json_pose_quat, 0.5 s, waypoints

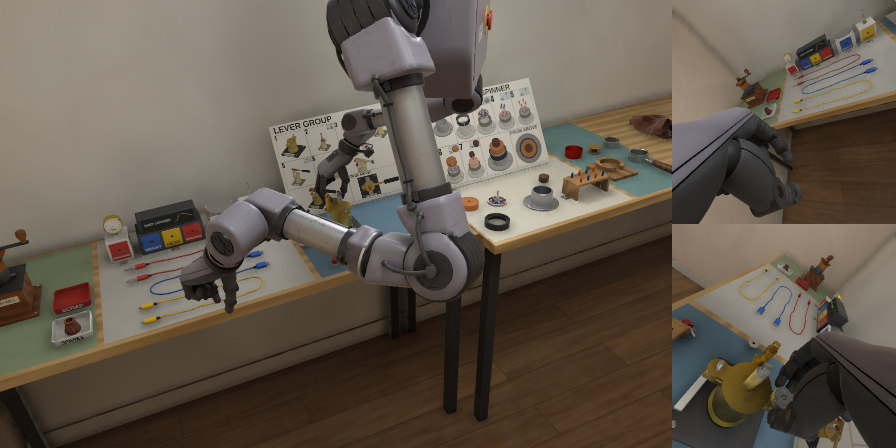R 349 -386 885, -1 -1 -100, 81 58 -1, 25, tips 14 26 124, 22 65 124, 5 66 125, -12 42 56, -28 40 51. L 330 299 1030, 0 0 -100, -94 34 0, 14, tips 15 -26 124, 22 -66 126, 5 -44 74, -11 -40 66, -27 -38 59. Base. Camera -176 995 1669, 31 -80 -51, -95 -31 -8
{"right": {"position": [0.349, -0.386, 0.885], "rotation": [0.001, -0.457, -0.889, 0.006], "gripper": 0.025, "thumb": [0.014, 0.026, 0.124], "index": [0.022, 0.065, 0.124], "middle": [0.005, 0.066, 0.125], "ring": [-0.012, 0.042, 0.056], "little": [-0.028, 0.040, 0.051]}, "left": {"position": [0.330, 0.299, 1.030], "rotation": [0.002, -0.574, 0.819, -0.001], "gripper": 0.014, "thumb": [0.015, -0.026, 0.124], "index": [0.022, -0.066, 0.126], "middle": [0.005, -0.044, 0.074], "ring": [-0.011, -0.040, 0.066], "little": [-0.027, -0.038, 0.059]}, "base": [0.000, 0.000, 0.000]}

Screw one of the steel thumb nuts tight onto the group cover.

{"right": {"position": [0.348, -0.385, 0.887], "rotation": [-0.001, -0.159, -0.987, -0.001], "gripper": 0.001, "thumb": [0.017, 0.046, 0.119], "index": [0.021, 0.056, 0.123], "middle": [0.005, 0.056, 0.122], "ring": [-0.011, 0.040, 0.064], "little": [-0.027, 0.038, 0.057]}, "left": {"position": [0.331, 0.300, 1.030], "index": [0.022, -0.066, 0.125], "middle": [0.005, -0.044, 0.073], "ring": [-0.011, -0.040, 0.065], "little": [-0.027, -0.037, 0.060]}}
